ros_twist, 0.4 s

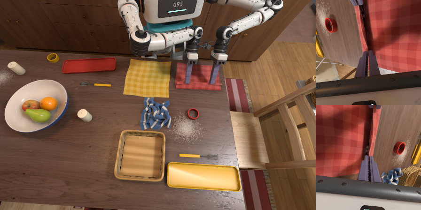R 427 12 37, 54 -17 -82, 79 -24 57, 3. L 463 155 37, 54 -17 -82, -79 24 -57, 5. Base. Camera 866 -285 754, -41 12 -90, 24 97 2

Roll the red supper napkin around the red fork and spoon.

right_twist: {linear: {x: -0.014, y: 0.003, z: -0.007}, angular: {x: 0.05, y: 0.11, z: 0.00}}
right_gripper: {position: 0.021}
left_twist: {linear: {x: -0.014, y: 0.004, z: -0.007}, angular: {x: 0.04, y: 0.11, z: 0.00}}
left_gripper: {position: 0.020}
cmd_vel: {linear: {x: 0.000, y: 0.000}, angular: {z: 0.000}}
